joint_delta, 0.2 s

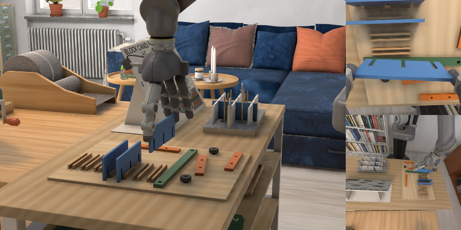R joints -48 31 -20 97 -5 63 94, 534 305 915, 1 -1 -100, 5 -100 1, 140, tips 0 -83 177, 30 103 172, 0 80 179, -30 103 172. Torso joints 696. Camera -26 1428 1264, 41 -87 -26, -90 -43 -1

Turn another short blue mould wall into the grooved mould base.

R511455469543496507528485t500525505i500493503m500457502r500493503
